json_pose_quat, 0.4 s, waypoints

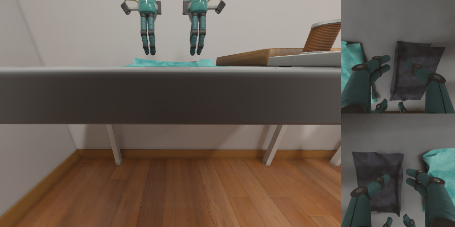R 639 -84 54, 3 0 -100, -100 0 -3, 34, tips 0 -26 145, 12 25 147, -12 25 147. L 648 72 55, 3 -2 -100, 100 0 3, 34, tips 0 26 145, 12 -25 147, -12 -25 147. Base. Head 0 23. Camera 176 0 3, 92 0 -39, 0 -100 0
{"right": {"position": [0.639, -0.084, 0.054], "rotation": [0.010, -0.708, 0.706, -0.012], "gripper": 0.034, "thumb": [0.000, -0.026, 0.145], "index": [0.012, 0.025, 0.147], "middle": [-0.012, 0.025, 0.147]}, "left": {"position": [0.648, 0.072, 0.055], "rotation": [0.017, 0.706, 0.708, 0.006], "gripper": 0.034, "thumb": [0.000, 0.026, 0.145], "index": [0.012, -0.025, 0.147], "middle": [-0.012, -0.025, 0.147]}, "base": [0.000, 0.000, 0.000], "head": [0.002, 0.400]}

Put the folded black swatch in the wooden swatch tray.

{"right": {"position": [0.640, -0.079, 0.018], "rotation": [-0.007, -0.702, 0.713, 0.004], "gripper": 0.035, "thumb": [0.000, -0.026, 0.146]}, "left": {"position": [0.651, 0.071, 0.018], "rotation": [-0.002, 0.710, 0.704, -0.010]}}
